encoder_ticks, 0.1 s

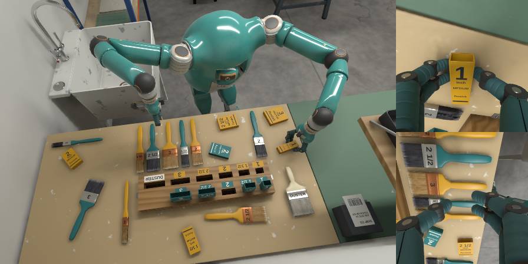R joints 106 134 -67 133 -63 93 37, 281 -419 180, 0 -1 -100, -99 16 0, 28, tips 0 -24 145, 12 22 146, -12 22 147. L joints 103 57 -75 84 -81 77 46, 574 134 19, -2 -20 -98, 100 -6 -1, 29, tips 0 23 145, 12 -24 146, -12 -23 147. Torso joints 396. Base. Camera 842 -411 1010, -46 14 -88, 37 93 -5
3254,3567,1290,3564,1334,3101,2464,28,0,-24,145,12,22,146,-12,22,147,3217,2692,1200,3006,1124,2927,2568,29,0,23,145,12,-24,146,-12,-23,147,396,0,0,2048

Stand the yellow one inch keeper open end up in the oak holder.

3255,3567,1291,3564,1334,3102,2464,29,0,-24,145,12,23,146,-12,22,146,3217,2692,1200,3006,1123,2926,2568,14,0,17,143,12,-19,145,-12,-19,146,396,0,0,2048
